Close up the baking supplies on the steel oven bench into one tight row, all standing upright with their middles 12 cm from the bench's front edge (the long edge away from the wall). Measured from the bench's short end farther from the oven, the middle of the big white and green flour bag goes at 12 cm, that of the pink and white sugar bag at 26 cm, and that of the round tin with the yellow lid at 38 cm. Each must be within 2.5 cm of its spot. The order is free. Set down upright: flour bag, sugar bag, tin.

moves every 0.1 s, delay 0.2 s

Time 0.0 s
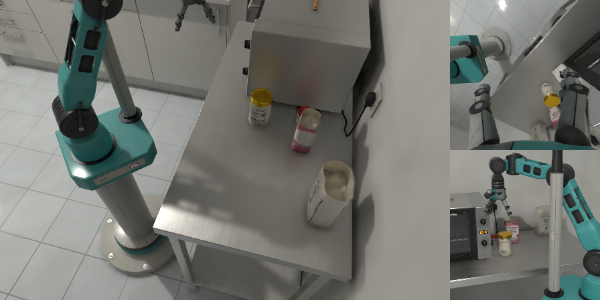C554 R477642490499600500586501551106t500436622i519562623m500562623r481562623

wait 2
R503502499500499500500
R507505497501497501500
R511508496502495501500
R515511494503494501500
R521514490503493500500
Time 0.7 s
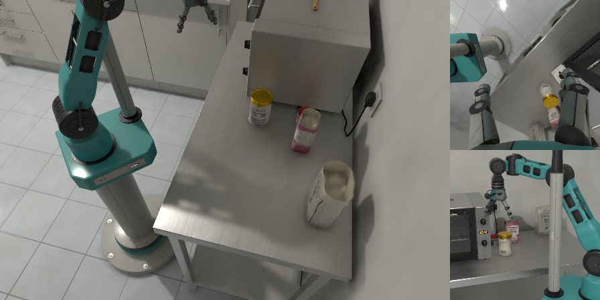C554 R478643490499600501584501554106t500436622i519562623m500562623r481562623

R525516487503491500500
R527519483503490498500
R530521479503489497500
R531521474501489495500
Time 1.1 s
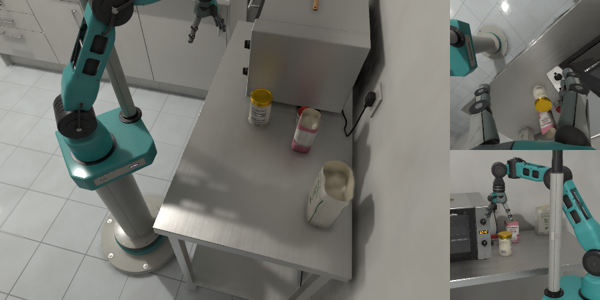C554 R488649485497600505577499564106t500436622i519562623m500562623r481562623

R531521470500488494500
R530521466499488494500
R527520464497489494500
R524520464496490495500
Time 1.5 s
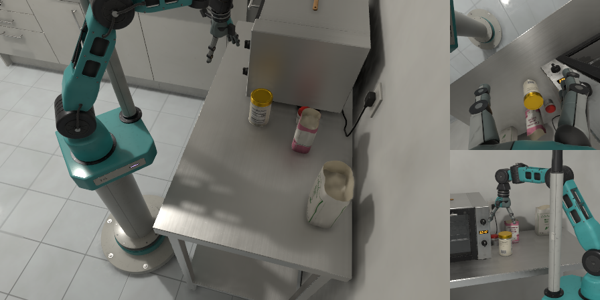C554 R501659473502600508565493576106t500436622i519562623m500562623r481562623

R520518466495490496500
R516515468495491497500
R512512473495493497500
R508509479496495498500
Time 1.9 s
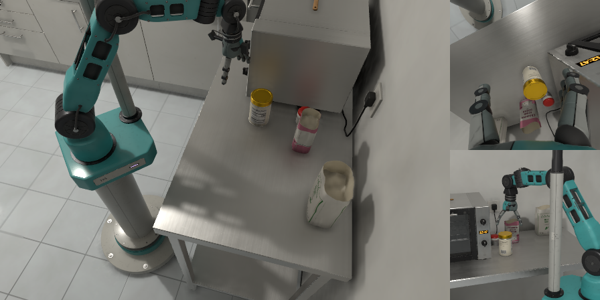C554 R511667458508600503552494585106t500436622i519562623m500562623r481562623

R505505487497496499500
R503502494
hold
hold
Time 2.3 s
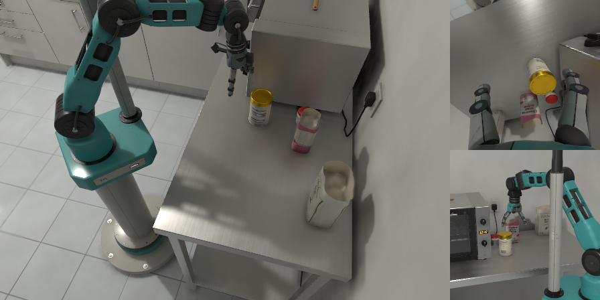C554 R514670450510599499546497589106t500436622i519562623m500562623r481562623

R501501500
R509503501t500504500i500496500m500496500r500496500
R520506504t500505502i500497501m500497501r500497501
R533511506t500501500i500499500m500499500r500499500
R540516507t500501500
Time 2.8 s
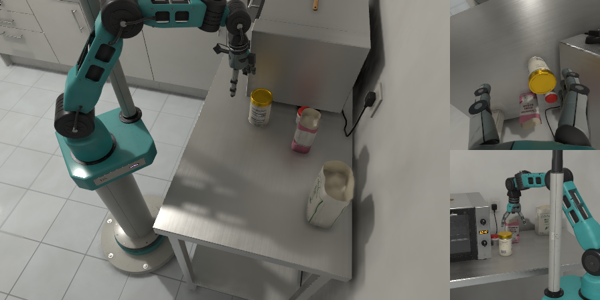C554 R517671450510599498546497589106t500438622i519560624m500560624r481560624

R536524506t500508502i500496501m500496501r500496501
R526530505t500499499i500500499m500500499r500500499
R515533502t500502500i500499500m500499500r500499500
R507532500t500508502i500496501m500496501r500496501
